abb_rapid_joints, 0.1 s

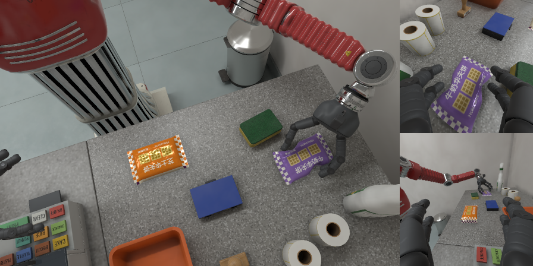R joints 38 22 -15 94 113 -85 38, 490 -58 203, -18 98 -7, 98 17 -9, 126, tips 18 -74 147, 18 74 147, -18 74 147, -18 -74 147. L joints 41 54 -10 55 -85 89 -168, 573 524 41, 39 -63 -67, -85 -53 0, 85, tips 18 51 147, 18 -51 147, -18 -51 147, -18 50 147. Torso joints 430. Camera 685 270 684, -37 5 -93, 31 95 -8
T_ROB_R: MoveAbsJ [38.1,21.6,-14.8,94.1,113.4,-85.5,37.6], vmax, fine, tool0;
T_ROB_R: g_MoveTo 126.1;
T_ROB_R: Set_thumb [18.4,-73.8,146.7];
T_ROB_R: Set_index [18.4,73.6,146.7];
T_ROB_R: Set_middle [-18.4,73.6,146.7];
T_ROB_R: Set_ring [-18.4,-73.6,146.7];
T_ROB_L: MoveAbsJ [40.8,54.0,-9.6,54.9,-84.8,88.6,-168.3], vmax, fine, tool0;
T_ROB_L: g_MoveTo 85.4;
T_ROB_L: Set_thumb [18.4,50.8,146.7];
T_ROB_L: Set_index [18.4,-50.6,146.8];
T_ROB_L: Set_middle [-18.4,-50.9,146.9];
T_ROB_L: Set_ring [-18.4,50.4,146.9];
Set_torso [430.0];

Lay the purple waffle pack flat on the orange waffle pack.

T_ROB_L: MoveAbsJ [40.4,53.6,-9.9,54.3,-84.9,87.9,-169.2], vmax, fine, tool0;
T_ROB_L: g_MoveTo 85.9;
T_ROB_L: Set_thumb [18.4,51.0,146.7];
T_ROB_L: Set_index [18.4,-50.7,146.7];
T_ROB_L: Set_middle [-18.4,-51.3,146.8];
T_ROB_L: Set_ring [-18.4,51.1,146.8];
